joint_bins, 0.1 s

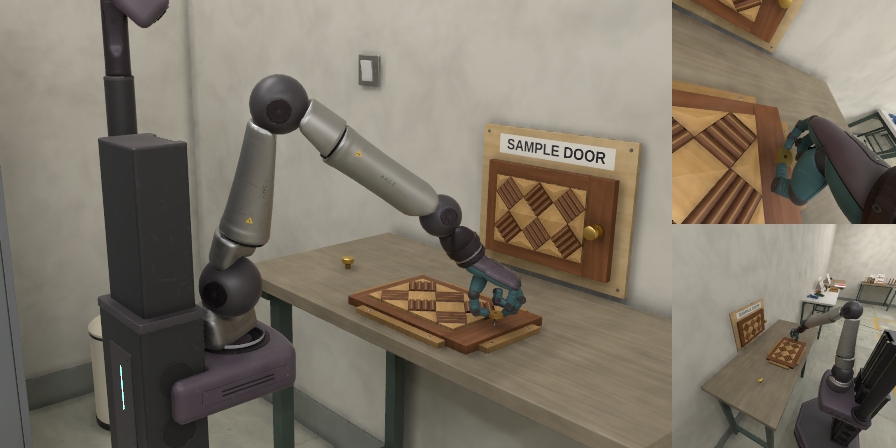R joints 62 18 28 110 -24 18 17, 460 -291 834, 0 -1 -100, 82 -58 1, 12, tips 17 28 106, 18 65 108, 6 45 62, -10 43 56, -22 41 51. Torso joints 495. Base. Camera -620 -1150 1377, 61 75 -26, 78 -63 0

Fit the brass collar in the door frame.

127 128 127 128 127 127 129 0 128 128 128 128 128 128 128 128 128 128 128 128 128 128 128 128 128 128 128
